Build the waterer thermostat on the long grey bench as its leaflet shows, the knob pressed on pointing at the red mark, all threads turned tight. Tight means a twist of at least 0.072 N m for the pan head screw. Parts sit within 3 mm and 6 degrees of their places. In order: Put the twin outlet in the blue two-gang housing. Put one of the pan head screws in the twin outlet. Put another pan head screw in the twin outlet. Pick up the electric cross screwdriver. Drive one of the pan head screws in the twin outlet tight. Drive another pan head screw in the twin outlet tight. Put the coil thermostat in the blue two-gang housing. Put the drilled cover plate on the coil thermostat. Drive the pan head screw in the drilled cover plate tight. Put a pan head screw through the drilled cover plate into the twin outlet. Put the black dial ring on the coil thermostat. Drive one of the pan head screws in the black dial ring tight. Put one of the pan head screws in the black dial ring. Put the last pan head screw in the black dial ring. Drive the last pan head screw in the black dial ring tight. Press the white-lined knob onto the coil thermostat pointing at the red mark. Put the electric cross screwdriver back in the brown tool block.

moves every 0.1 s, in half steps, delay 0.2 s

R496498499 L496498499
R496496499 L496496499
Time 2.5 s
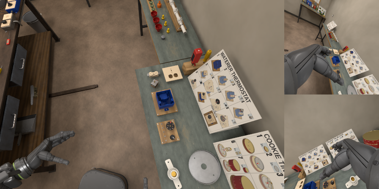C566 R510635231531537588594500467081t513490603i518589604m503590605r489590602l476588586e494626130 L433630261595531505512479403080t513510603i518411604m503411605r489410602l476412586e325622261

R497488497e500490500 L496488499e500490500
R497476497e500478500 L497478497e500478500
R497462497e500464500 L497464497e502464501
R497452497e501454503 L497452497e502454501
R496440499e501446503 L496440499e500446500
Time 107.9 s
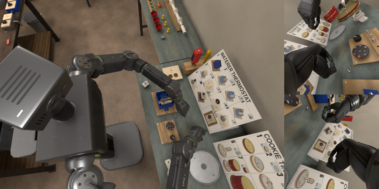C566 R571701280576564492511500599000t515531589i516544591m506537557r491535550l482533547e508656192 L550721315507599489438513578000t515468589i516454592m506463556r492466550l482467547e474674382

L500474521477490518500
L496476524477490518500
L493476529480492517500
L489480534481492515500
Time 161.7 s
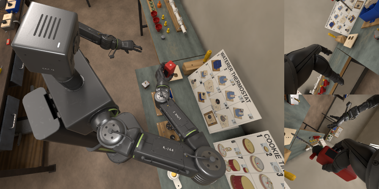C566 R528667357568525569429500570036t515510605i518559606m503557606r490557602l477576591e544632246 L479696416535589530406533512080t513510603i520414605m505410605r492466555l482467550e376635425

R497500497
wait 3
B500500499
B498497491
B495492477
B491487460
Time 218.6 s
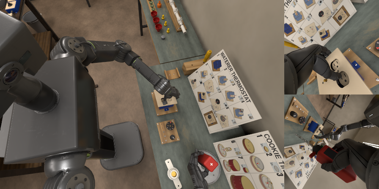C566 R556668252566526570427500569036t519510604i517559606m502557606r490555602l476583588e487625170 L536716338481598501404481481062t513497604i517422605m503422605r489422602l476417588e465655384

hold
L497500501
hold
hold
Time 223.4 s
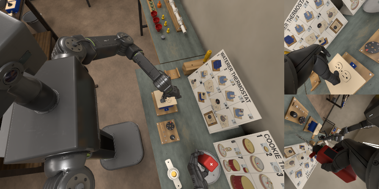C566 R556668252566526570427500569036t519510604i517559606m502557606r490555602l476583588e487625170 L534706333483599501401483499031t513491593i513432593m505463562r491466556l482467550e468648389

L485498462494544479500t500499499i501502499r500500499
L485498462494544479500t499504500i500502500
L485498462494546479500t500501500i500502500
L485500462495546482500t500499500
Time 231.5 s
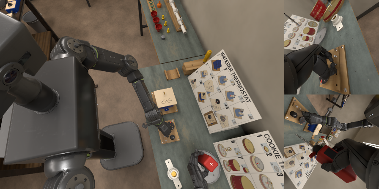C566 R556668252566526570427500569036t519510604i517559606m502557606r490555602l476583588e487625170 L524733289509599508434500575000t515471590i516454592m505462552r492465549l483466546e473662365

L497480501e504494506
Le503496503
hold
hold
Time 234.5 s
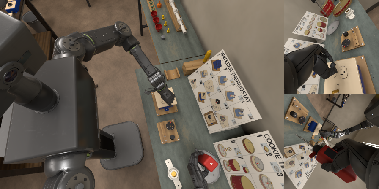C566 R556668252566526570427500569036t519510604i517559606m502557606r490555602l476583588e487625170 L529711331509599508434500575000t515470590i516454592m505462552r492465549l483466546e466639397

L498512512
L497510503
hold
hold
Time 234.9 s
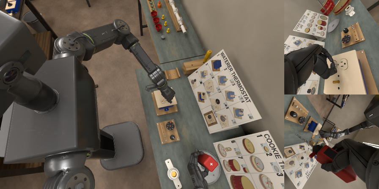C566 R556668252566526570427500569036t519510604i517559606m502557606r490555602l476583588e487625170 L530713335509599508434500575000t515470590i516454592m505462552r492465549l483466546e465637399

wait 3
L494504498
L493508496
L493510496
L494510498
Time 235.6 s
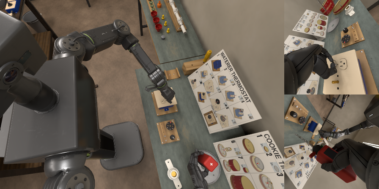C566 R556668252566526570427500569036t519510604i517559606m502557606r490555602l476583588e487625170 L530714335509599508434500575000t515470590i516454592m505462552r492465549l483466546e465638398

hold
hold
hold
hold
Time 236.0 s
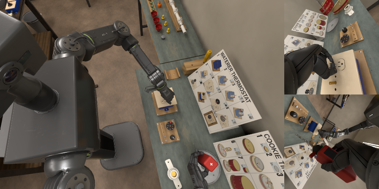C566 R556668252566526570427500569036t519510604i517559606m502557606r490555602l476583588e487625170 L529715335509599508434500575000t515470590i516454592m505462552r492465549l483466546e465639398

L497502501
L497504501
hold
hold
L497500501
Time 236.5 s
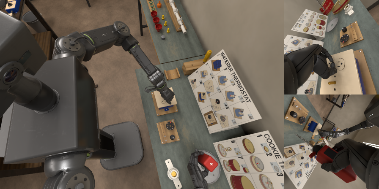C566 R556668252566526570427500569036t519510604i517559606m502557606r490555602l476583588e487625170 L529716335509599508434500575000t515470590i516454592m505462552r492465549l483466546e465639398

hold
hold
L497502501
L499504502
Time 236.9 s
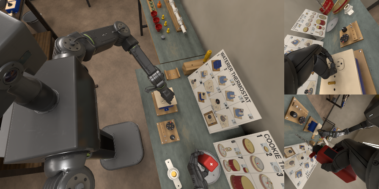C566 R556668252566526570427500569036t519510604i517559606m502557606r490555602l476583588e487625170 L529716335509599508434500575000t515470590i516454592m505462552r492465549l483466546e465639398

hold
hold
Ll500501501
hold
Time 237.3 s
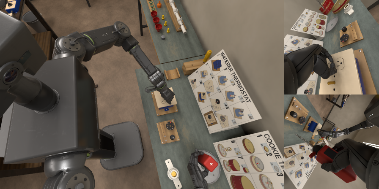C566 R556668252566526570427500569036t519510604i517559606m502557606r490555602l476583588e487625170 L530717335509599508434500575000t515468589i516457590m505462552r492465549l483466546e465639397

hold
Lt499507502i498491501m500502510r500501507l500500503
Lt499510503i498487501
Lt499509502
Lm500500502l500500501
Lm500499501
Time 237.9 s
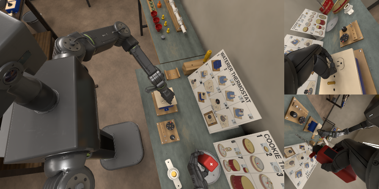C566 R556668252566526570427500569036t519510604i517559606m502557606r490555602l476583588e487625170 L530717335509599508434500575001t515471590i515451591m505464560r492467553l482467549e465639397

hold
L496496501
L496494501
L497490501
L497484501
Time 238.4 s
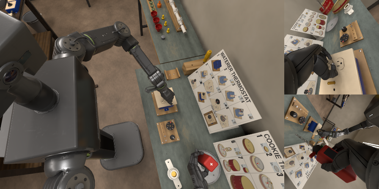C566 R556668252566526570427500569036t519510604i517559606m502557606r490555602l476583588e487625170 L530717335509599508434500575010t514476591i515444591m505463563r492467555l482467550e465639397

L497476501
L498466499
L498464499
L497468501
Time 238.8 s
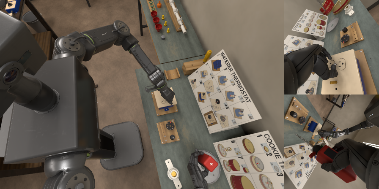C566 R556668252566526570427500569036t519510604i517559606m502557606r490555602l476583588e487625170 L529714335509599508434500575010t514476591i515444591m505463563r492467555l482467550e465638398

L497478501
hold
hold
hold
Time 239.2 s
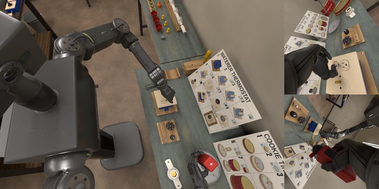C566 R556668252566526570427500569036t519510604i517559606m502557606r490555602l476583588e487625170 L530710335509599508434500575010t514476591i515444591m505463563r492467555l482467550e464636399

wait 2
L489492515499496496500
L479486531499492489500
L468476555498484480500
L456470572498478474500
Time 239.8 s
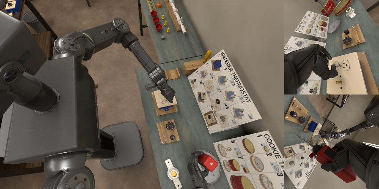C566 R556668252566526570427500569036t519510604i517559606m502557606r490555602l476583588e487625170 L530709335509599508433500575010t514476591i515444591m505463563r492467555l482467550e464636400

L450464585497474470500
L448462590498472468500
L447460592498470468500
L448462590500470468500
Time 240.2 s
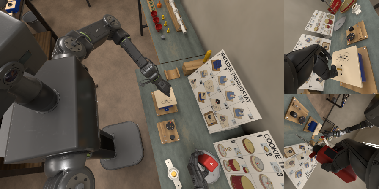C566 R556668252566526570427500568036t519510604i517559606m502557606r490555602l476583588e487625170 L525705345520598509426510567010t514476591i515444591m505463563r492467555l482467550e450635406

L452464583499474470500
L457468574500476473500
L467476557498482479500
L475482540499488485500
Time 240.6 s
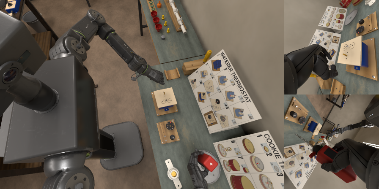C566 R556668252566526570427500568036t519510604i517559606m502557606r490555602l476583588e487625170 L518700358533594511420522556010t514476591i515444591m505463563r492467555l482467550e432630411

hold
L493496510501496496500
hold
hold
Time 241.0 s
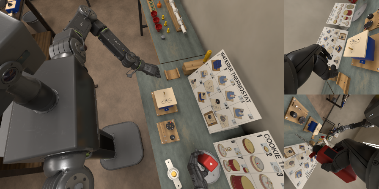C566 R556668252566526570427500568036t519510604i517559606m502557606r490555602l476583588e487625170 L513695367543589514418532548010t514476591i515444591m505463563r492467555l482467550e424626412

L496498501
hold
hold
hold
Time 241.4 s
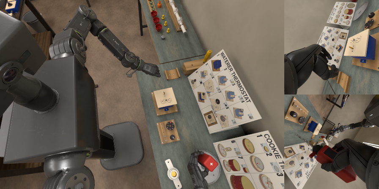C566 R556668252566526570427500569036t519510604i517559606m502557606r490555602l476583588e487625170 L513695367543589515418532547010t514476591i515444591m505463563r492467555l482467550e424626412

hold
Lt500503503i500497505m500500503
Lt500512511i500486513m499496519
Lt500524513i501474513m499480535
Lt501528510i503472507m499459537
Lt499523503i505483502m499458525
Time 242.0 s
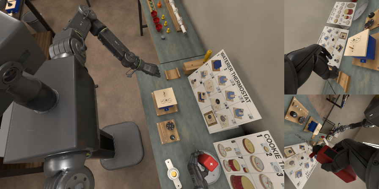C566 R556668252566526570427500569036t519510604i517559606m502557606r490555602l476583588e487625170 L513695368543589515418532547021t514483598i514435601m505463574r492467555l482467550e424626412

Lt498513499i505492499m502467508
Lm501481501
hold
hold
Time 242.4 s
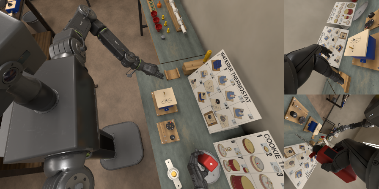C566 R556668252566526570427500569036t519510604i517559606m502557606r490555602l476583588e487625170 L513695367543589515418532547080t513509604i519412605m505417606r492467555l482467550e424626412

R493498508
R489498522500502500500
R482500544498504499500
R475502565496506499500
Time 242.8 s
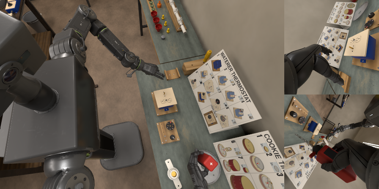C566 R556668253566526570427500569036t519510604i517559606m502557606r490555602l476583588e487625170 L513695367543589515418532547080t513510603i520411604m505411605r492467555l482467550e424626412

R467504588494508498500
R463506604494510500500
R460506613494510500500
R459504615494510500500
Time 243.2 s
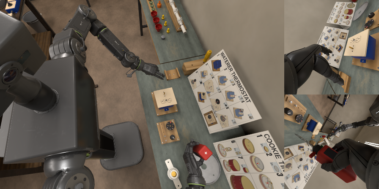C566 R553669263569527567430502571036t519510604i517559606m502557606r490555602l476583588e488626172 L513695367543589515418532547080t513510603i520411604m505410605r492467555l482467550e424626412

R456504616494510498500
R456504616494510498500
R456504618494510498500
R456504618494510500500
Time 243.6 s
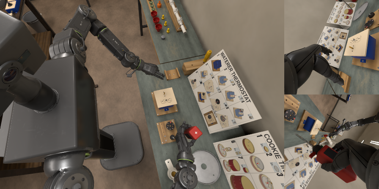C566 R547671282573530562434504575036t519510604i517560606m502557606r490555602l476583588e494630177 L513695368543589515418532547080t513510603i520411604m505410605r492467555l482467550e424626412

R456506616494510500500
R457506614492510499500
R457508614492510499500
R457508614492510499500
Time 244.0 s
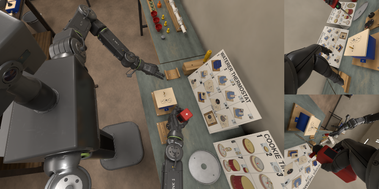C566 R541672301576531557439506579036t519510604i517560606m502557606r490555602l476583588e507629188 L513695368543589515418532547080t513510603i520411604m505410605r492467555l482467550e424626412

R457508614492510499500
R457506614492510499500
R457506614492510499500
R458506611494508500500
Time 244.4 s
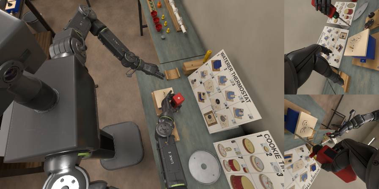C566 R535673319579533551443510582036t519510604i517560606m502557606r490555602l476583588e519627207 L513695368543589515418532547080t513510603i520411604m505410605r492467555l482467550e424626412

R467510584496506501500
R477514551
R489514522498502499500
R494510504
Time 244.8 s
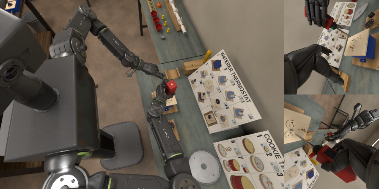C566 R530675336582535546447513584036t519510604i517560606m502557606r490555602l476583588e523629227 L513695368543589515418532547080t513510603i520411604m505410605r492467555l482467550e424626412

hold
hold
hold
hold
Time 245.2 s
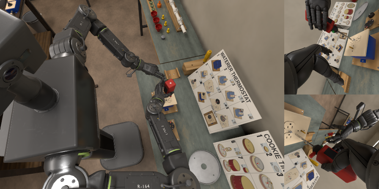C566 R529677337582535545448514584036t519510604i517560606m502557606r490555602l476583588e523631231 L513695368543589515418532547080t513510603i520411604m505410605r492467555l482467550e424626412

hold
hold
hold
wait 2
R497498495
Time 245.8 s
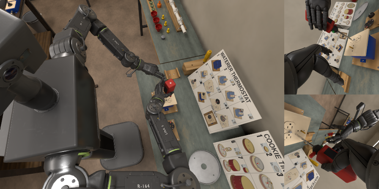C566 R529677338582535545448514584036t519510604i517560606m502557606r490555602l476583588e523632231 L513695368543589515418532547080t513510603i520411604m505410605r492467555l482467550e424626412

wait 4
R499498496
R499500496498500499500
R500500494496500501500
R497500495
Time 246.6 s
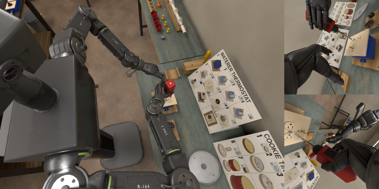C566 R529677337582535545448514584036t519510604i517560606m502557606r490555602l476583588e523632230 L513695368543589515418532547080t513510603i520411604m505410605r492467555l482467550e424626412

R497500495496500501500
hold
hold
hold
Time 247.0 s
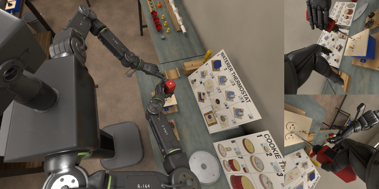C566 R529678337582536545448515584036t519510604i517560606m502557606r490555602l476583588e523631231 L513695368543589515418532547080t513510603i520411604m505410605r492467555l482467550e424626412

hold
R498502499
R498506499498500499500
R498508499
R497508497
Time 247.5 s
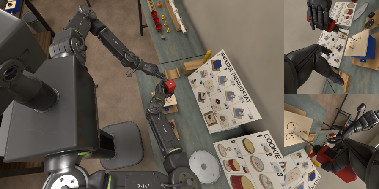C566 R529678337582537544448516584036t519510604i517560606m502557606r490555602l476583588e523630231 L513695368543589515418532547080t513510603i520411604m505410605r492467555l482467550e424626412

R497508497
R497506497
R497508497
R499508497
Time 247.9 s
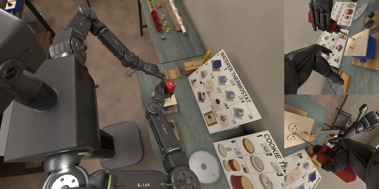C566 R529680337582537544448517583036t519510604i517560606m502557606r490555602l476583588e523631231 L513695368543589515418532547080t513510603i520411604m505410605r492467555l482467550e424626412

R499512497
R499514496
R499514496
R499516496
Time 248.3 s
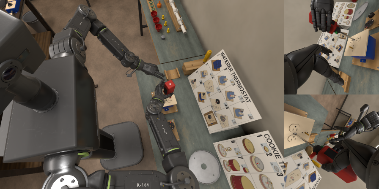C566 R529681337582536544448516584036t518510604i517560606m502557606r490556602l476583588e523632232 L513695368543589515418532547080t513510603i520411604m505410605r492467555l482467550e424626412

hold
hold
hold
hold
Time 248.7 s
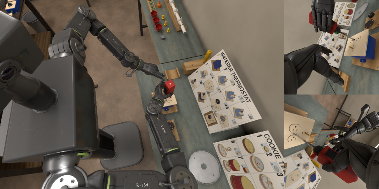C566 R529682337582536545448516584036t516510604i516559606m502557606r490556602l476583588e522633232 L513695368543589515418532547080t513510603i520411604m505410605r492467555l482467550e424626412

hold
R500512494
hold
hold
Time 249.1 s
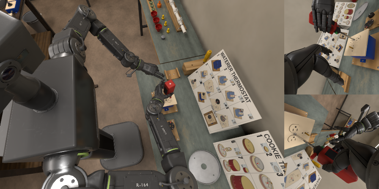C566 R529682337582536545448516584036t516510604i516559606m502557606r490556602l476583588e522633231 L513695368543589515418532547080t513510603i520411604m505410605r492467555l482467550e424626412

R499512496
hold
R499512496
hold
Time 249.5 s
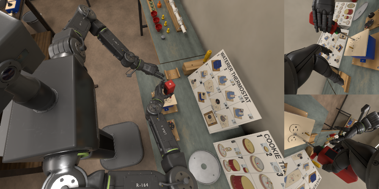C566 R529682337582536545448516584036t516510604i516559606m502557606r490556602l476583588e522634231 L513695368543589515418532547080t513510603i520411604m505410605r492467555l482467550e424626412

R500512494
hold
R500512494
hold
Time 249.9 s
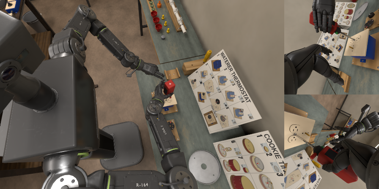C566 R529682337582536545447516584036t516510604i516559606m502557606r490556602l476583588e522634231 L513695368543589515418532547080t513510603i520411604m505410605r492467555l482467550e424626412

hold
R499512496
hold
hold
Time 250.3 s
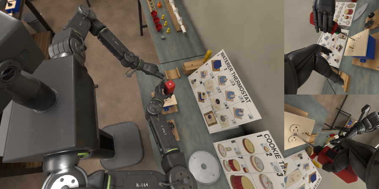C566 R529682337582536545447516584036t516510604i516559606m502557606r490556602l476583588e522634231 L513695368543589515418532547080t513510603i520411604m505410605r492467555l482467550e424626412

hold
hold
R500512494
hold
